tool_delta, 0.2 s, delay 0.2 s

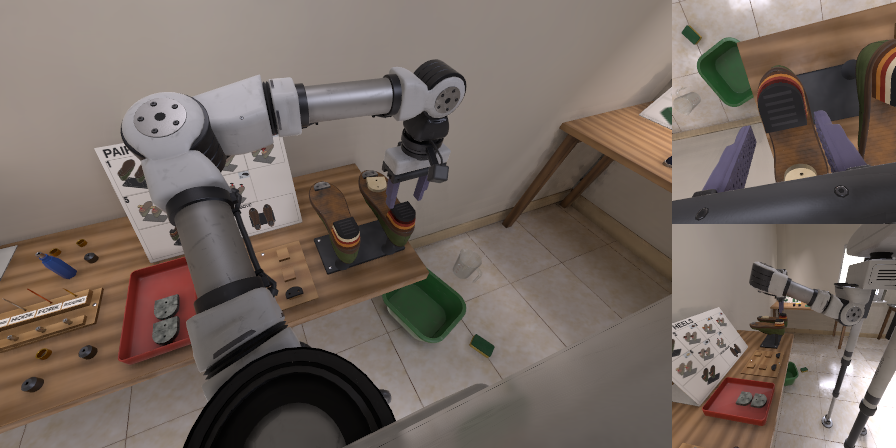R 147 393 406, -1 100 0, -94 0 -35, 58. Base. Camera 608, 0 76 65, 100 0 0

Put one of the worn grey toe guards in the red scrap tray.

R413500497500500500501 B500500500
